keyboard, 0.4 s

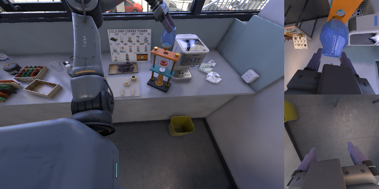R 407 770 -265, 0 100 0, 16 0 -99, 94. L 170 229 638, 67 69 -26, 36 -1 93, 57. Base. Head 81 55. Camera 1717, 0 82 57, 100 0 0

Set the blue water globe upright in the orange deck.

L> d6 f13 w10 k1 l2 x6
